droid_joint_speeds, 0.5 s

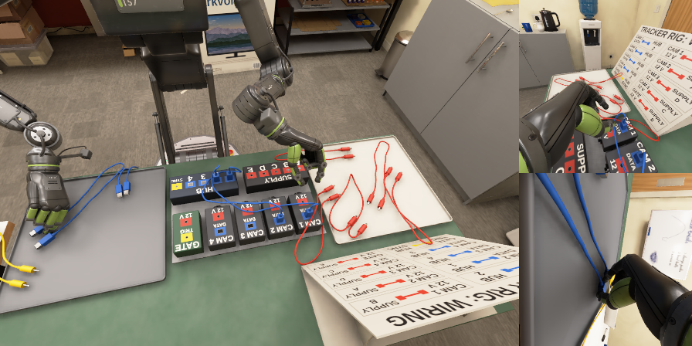R joints 67 58 -116 103 -16 -53 55, 507 -343 16, 48 -60 -65, 78 63 0, 9, tips 15 31 124, 15 65 126, 6 43 75, -10 40 66, -21 39 60. L joints 26 22 -26 101 -25 -97 116, 565 321 141, 64 9 -76, 1 -99 -11, 12, tips 15 -27 124, 15 -66 125, 6 -43 74, -10 -41 66, -21 -39 59. Torso joints 431. Base. Camera 846 115 625, -54 15 -82, 20 98 5

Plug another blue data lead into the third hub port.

[0.00, 0.00, 0.00, 0.00, 0.00, 0.00, 0.00, 1.00, 0.000, 0.006, 0.001, -0.001, -0.009, 0.001, 0.000, 0.000, 0.000, 0.000, 0.000, 0.000, 0.000, 0.000, 0.000, 0.00, 0.00, 0.00, 0.00, 0.00, 0.00, 0.00, 0.87, 0.000, 0.000, 0.000, 0.000, 0.000, 0.000, 0.000, 0.000, 0.000, 0.000, 0.000, 0.000, 0.000, 0.000, 0.000, 0.000, 0.000, 0.000, 0.000]
